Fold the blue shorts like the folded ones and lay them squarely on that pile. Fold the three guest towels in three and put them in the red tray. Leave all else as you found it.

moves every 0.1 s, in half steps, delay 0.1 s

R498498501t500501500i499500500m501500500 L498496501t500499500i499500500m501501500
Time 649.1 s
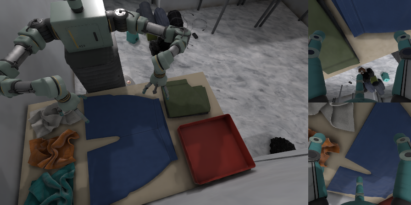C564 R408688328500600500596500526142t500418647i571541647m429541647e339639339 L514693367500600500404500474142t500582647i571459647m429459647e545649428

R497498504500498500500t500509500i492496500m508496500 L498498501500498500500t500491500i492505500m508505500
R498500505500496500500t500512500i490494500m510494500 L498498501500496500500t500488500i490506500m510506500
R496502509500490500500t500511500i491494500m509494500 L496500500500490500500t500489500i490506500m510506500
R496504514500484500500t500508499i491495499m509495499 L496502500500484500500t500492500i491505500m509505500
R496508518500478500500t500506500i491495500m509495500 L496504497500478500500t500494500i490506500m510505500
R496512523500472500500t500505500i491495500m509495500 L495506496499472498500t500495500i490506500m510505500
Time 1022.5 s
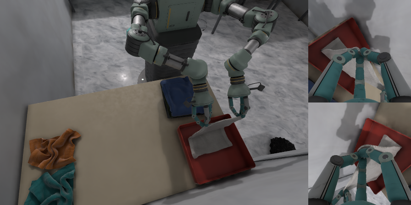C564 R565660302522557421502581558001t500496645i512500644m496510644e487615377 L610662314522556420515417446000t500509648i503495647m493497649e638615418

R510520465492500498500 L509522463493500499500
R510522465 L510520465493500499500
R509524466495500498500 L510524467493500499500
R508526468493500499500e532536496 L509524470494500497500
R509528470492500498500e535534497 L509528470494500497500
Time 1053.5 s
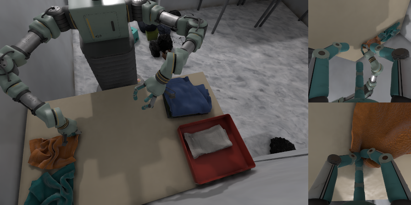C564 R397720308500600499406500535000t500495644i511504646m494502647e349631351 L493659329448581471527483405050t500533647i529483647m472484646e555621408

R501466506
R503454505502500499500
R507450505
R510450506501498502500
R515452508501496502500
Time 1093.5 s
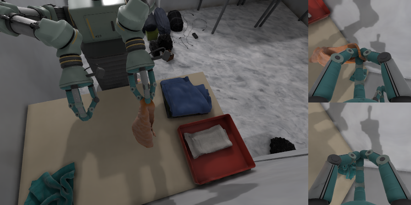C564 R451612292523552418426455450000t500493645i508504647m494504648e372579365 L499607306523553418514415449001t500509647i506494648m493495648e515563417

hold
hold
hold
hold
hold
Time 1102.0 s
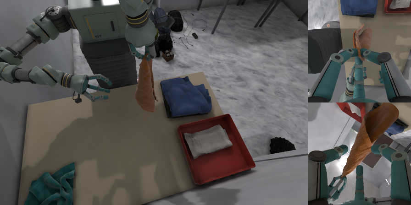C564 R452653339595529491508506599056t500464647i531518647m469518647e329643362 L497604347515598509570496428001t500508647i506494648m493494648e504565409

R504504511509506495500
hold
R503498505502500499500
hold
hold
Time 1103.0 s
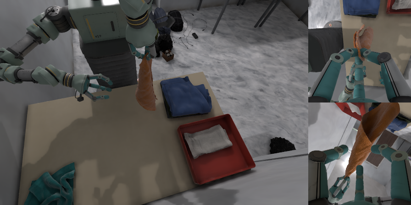C564 R453654341596528490511500599056t500464647i531518647m469518647e329645362 L497604348515598511571498429001t500508647i506494648m493494648e502566408

hold
hold
hold
hold
hold
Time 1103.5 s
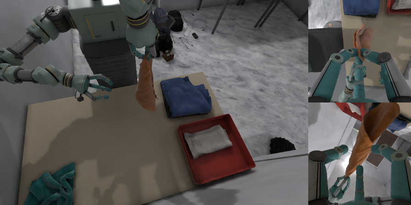C564 R453654340596528490511500599056t500464647i531518647m469518647e329645362 L498604348515598511571498429001t500508647i506494648m493494648e503566408

hold
hold
hold
hold
hold
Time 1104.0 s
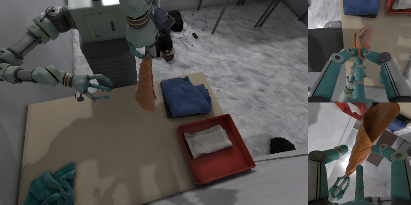C564 R453654340596528490511500599056t500464647i531518647m469518647e329645362 L498604348515598511571498429001t500508647i506494648m493494648e503566408

hold
hold
hold
hold
hold
hold
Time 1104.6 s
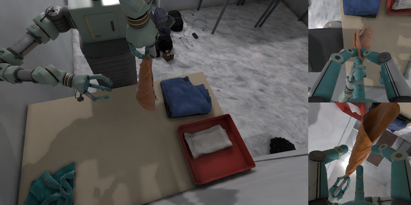C564 R453654340596528490511500599056t500464647i531518647m469518647e329645362 L498604348515598511571498429001t500508647i506494648m493494648e503566408

hold
hold
hold
hold
hold
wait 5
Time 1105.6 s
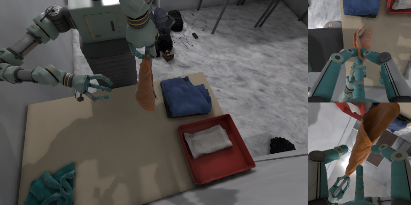C564 R453654340596528490511500599056t500464647i531518647m469518647e329645362 L498604348515598511571498429001t500508647i506494648m493494648e503566408

hold
hold
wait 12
Rt500505500i495497500m505497500 L503500505500496500500
R503498505 L503498505500492500500
Rt500505500 L502498504497484499500
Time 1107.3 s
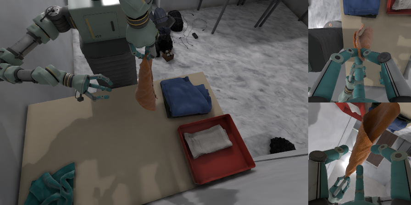C564 R453654340596528490511500599051t500467647i529517647m471517647e329645362 L498604348515598512572498430001t500508647i506494648m493494648e503566408

R504500507499500498500t500501500m501499500 L501498502497478499500
R504500507t500506498i492496497m507496497 L501498502495470498500
R505500509499502498500t500502500i498499500m502498500 L501498502495464498500
R505500509t500505499i494496498m506496498 L501498502495458498500
R507500508499502498500t500499501i502501501m499501501 L503498501496456500500
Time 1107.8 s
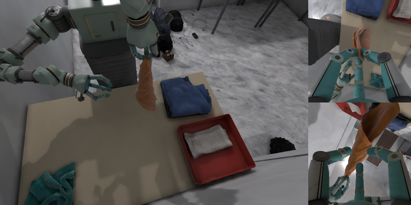C564 R453654341596527489511500599038t500473646i522513646m477513646e329646362 L497604348513598511584495447001t500508647i506495648m494494648e503566408

R507502508m499501501 L503498501495456498500
R507502508 L501496502495456498500
R505502509499500498500 L501496502493456499500
R505500509 L502496504493456499500
R505500509499502498500 L502498504493456499500
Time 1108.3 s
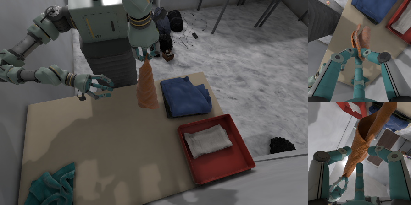C564 R454655342596525488512500599040t500472647i524514646m476514647e329647362 L497603347510599511597493479001t500508647i507495648m494494648e503567407

R505500509 L502498504495456498500
R505502509501502497500 L501498502495456498500
R505502509 L501498502495456498500
R505502509 L501498502496456500500
R505500509499500498500 L501496502496456500500i466521469
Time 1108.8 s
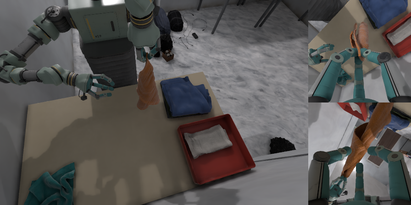C564 R455656343596524487513500599040t500472647i524514646m476514647e329650362 L497603346508599510599491513001t500508647i507495648m494494647e504567407

R505502509 L501496502495454498500
R505502509 L501498502493454499500
R505502509499502498500 L501498502493456499500
R507500508 L503498501493456499500
R507500508 L503498501495456498500
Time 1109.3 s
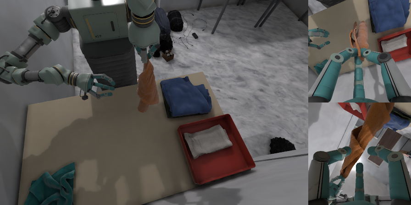C564 R456657344596523487514500599040t500472647i524514646m476514647e330652362 L497603346505600508588492546001t500508647i507495648m495493647e505567407

R505500509499500498500 L501498502495456498500
R505502509 L501496502495456498500
R505502509501502497500 L501496502495456498500
R505502509 L501496502495456498500
R505502509 L501498502493456499500
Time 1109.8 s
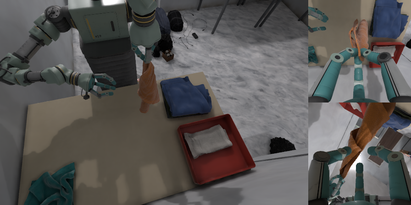C564 R456657345597521486514500599040t500472647i524514646m476514647e331654362 L497602345504600505567493574001t500508647i507495648m495493647e507567408

R505500509499500498500 L499498503493456499500
R505502509 L501496502493456499500
R505502509499500498500 L501496502495454498500
R504500507499502498500 L501496502495454498500
R504500507 L501498502495456498500
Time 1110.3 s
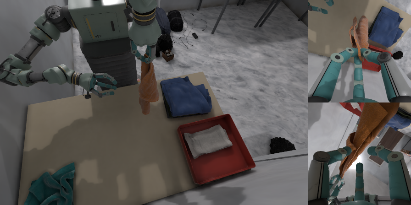C564 R457658347597520486515500599040t500472647i524514646m476514647e331657363 L497602344504600502538497593001t500508647i507495648m495493647e508567408

R504502507499502498500 L501498502493456499500
R507502508 L501496502493456499500
R507502508499500498500 L501496502495456498500
R505500509 L499496503496456500500
R504502507501500497500 L500498500495456498500
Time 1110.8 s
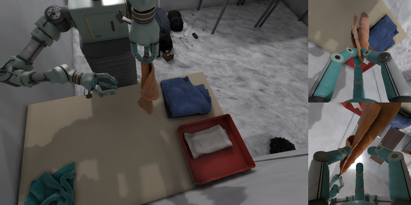C564 R458659347597519485516500599040t500472647i524514646m476514647e332660363 L497602344505600499504501600001t500508647i507495648m496493647e509567409

R504500507 L498496501493456499500
R505500509499502498500 L501496502495458498500
R505500509 L501496502496462500500
L502498504496470500500
R503500505 L501498502497478499500
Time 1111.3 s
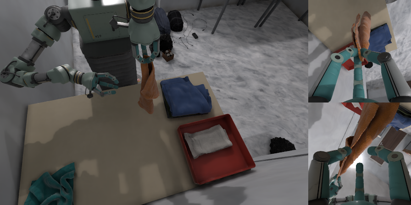C564 R459660349597518484516500599040t500472647i524514646m476514647e333663363 L497601343506600497473505596001t500508647i507495648m496492647e509567410

L502498504497486499500
hold
L500498504
hold
hold
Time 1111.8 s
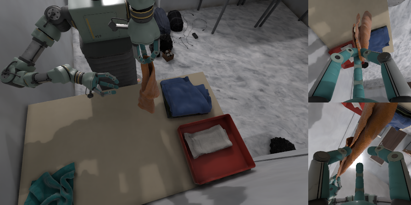C564 R459660349597518484516500599040t500472647i524514646m476514647e333664363 L497601343507600496465506593001t500508647i507495648m496492647e509566410

hold
hold
R502498504
hold
hold
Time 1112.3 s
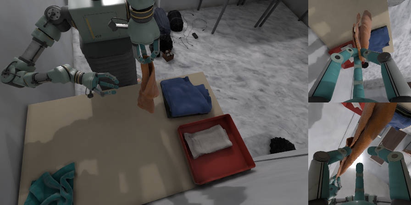C564 R459660349597518484516500599040t500472647i524514646m476514647e333664363 L497601343507600496465506593001t500508647i507495648m496492647e509566410

hold
hold
hold
hold
hold
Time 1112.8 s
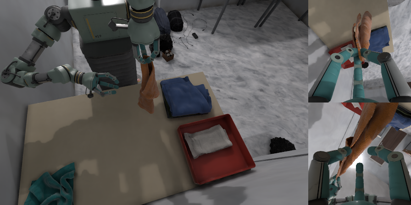C564 R459660349597518484516500599040t500472647i524514646m476514647e333664363 L497601343507600496465506593001t500508647i507495648m496492647e509566410

hold
hold
hold
hold
hold
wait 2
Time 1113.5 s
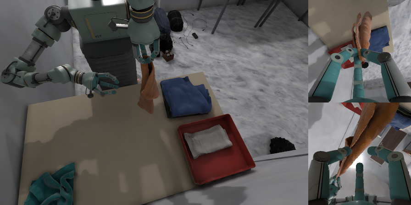C564 R459660349597518484516500599040t500472647i524514646m476514647e333664363 L497601343507600496465506593001t500508647i507495648m496492647e509566410

hold
hold
hold
hold
hold
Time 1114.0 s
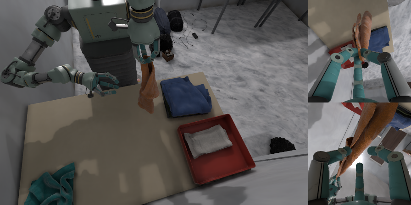C564 R459660349597518484516500599040t500472647i524514646m476514647e333664363 L497601343507600496465506593001t500508647i507495648m496492647e509566410

hold
hold
hold
hold
hold
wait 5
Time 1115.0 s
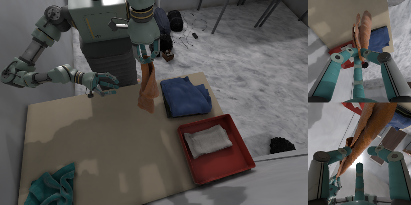C564 R459660349597518484516500599040t500472647i524514646m476514647e333664363 L497601343507600496465506593001t500508647i507495648m496492647e509566410

hold
hold
hold
hold
hold
hold
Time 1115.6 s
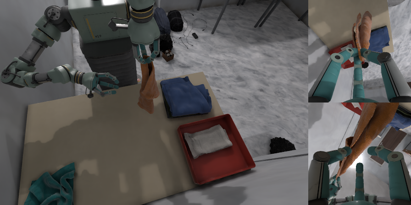C564 R459660349597518484516500599040t500472647i524514646m476514647e333664363 L497601343507600496465506593001t500508647i507495648m496492647e509566410

hold
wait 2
R504498500t500501500i499500500m501499500
R508500498499500498500t500506498i492496497m508495497
R516502491t500503500i498498500m503498500
R522504486t500506498i493495497m508496497e520498487
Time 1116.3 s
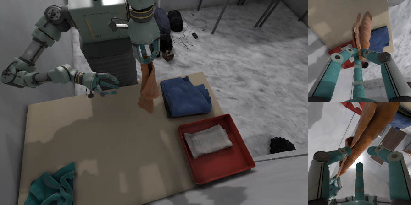C564 R459660348597518484516500599037t500473646i522513646m477513646e334664363 L497601343507600496465506593001t500508647i507495648m496492647e509566410

R529506478t500512495i486491493m515492493
R534508475t500502500i498499500m502499500
R540508474t500504499i494497498m506496498
R543508474t500493504i509506505m490505505
R545508478
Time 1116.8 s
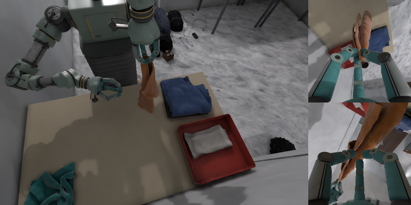C564 R466662343597517484516500599017t500481644i514508643m487508643e340664360 L497601343507600496465506593001t500508647i507495648m496492647e509566410

R544506481m492505503
R543504483500500500500
R544504485e545498482
R546504489e548498483
R545502491
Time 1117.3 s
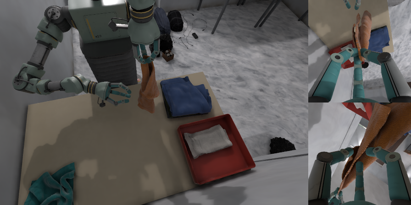C564 R475664338597517484516500599031t500476647i520512646m479512647e350666356 L497601343507600496465506593001t500508647i507495648m496492647e509566410

R547502495
R548500497
R549500498
R548498501
R543498504
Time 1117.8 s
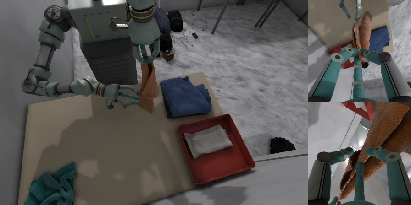C564 R486665336597517484516500599032t500476647i520512646m479512647e360667353 L497601343507600496465506593001t500508647i507495648m496492647e509566410

R535498506
R525498504e525498496
R515498503
hold
R503498505
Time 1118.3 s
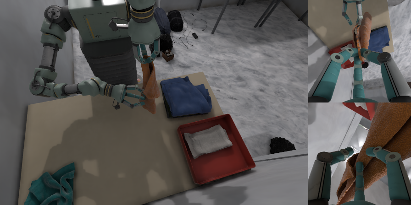C564 R494665336597517484516500599032t500476647i520512646m479512647e368668352 L497601343507600496465506593001t500508647i507495648m496492647e509566410

hold
hold
hold
hold
hold
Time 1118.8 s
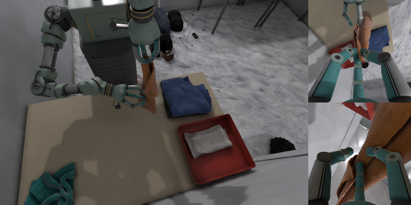C564 R494665336597517484516500599032t500476647i520512646m479512647e368668352 L497601343507600496465506593001t500508647i507495648m496492647e510566410

hold
R496498502
hold
hold
hold
